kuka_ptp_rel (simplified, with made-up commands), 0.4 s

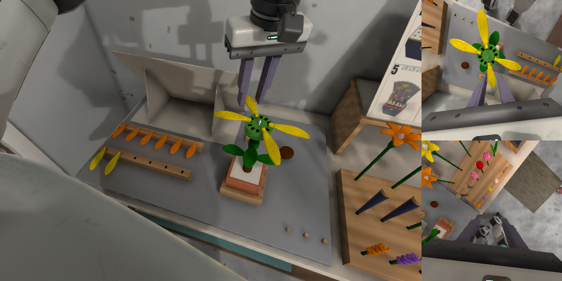R joints 133 68 -104 121 -63 104 104, 335 -300 1103, 0 0 -100, -77 -64 0, 63. L joints 109 28 -96 91 -79 94 -79, 495 127 1050, 8 6 -99, -63 78 0, 31. Torso joints 368. Base. Head 28 50. Camera 138 36 1332, 56 30 -77, 47 -88 0

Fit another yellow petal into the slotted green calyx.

L: PTP_REL {A1 1.32, A2 0.00, A3 0.77, A4 -0.73, A5 1.11, A6 1.57, A7 -0.04}
